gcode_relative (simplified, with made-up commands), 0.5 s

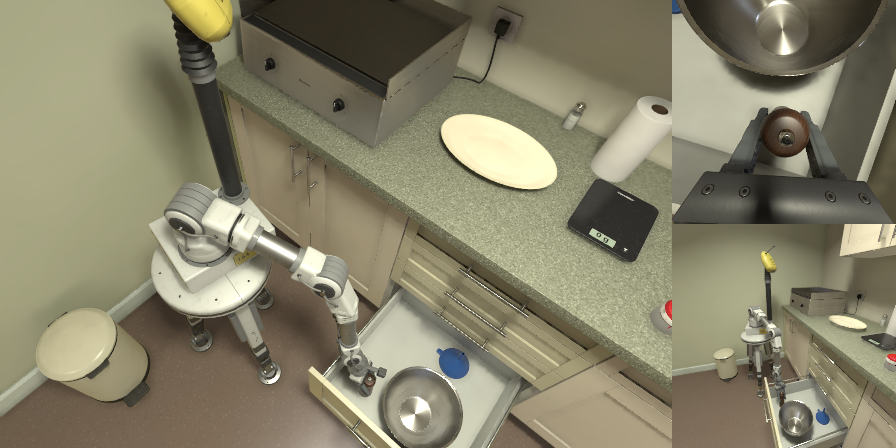R 503 228 114, 34 16 -93, 41 -91 -1, 43. Camera 657 -113 1560, -43 38 -82, 62 78 4

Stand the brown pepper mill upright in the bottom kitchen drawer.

G91 G1 X0.0 Y-0.1 Z-8.6 A0.0 B0.0 C0.0 S33.6
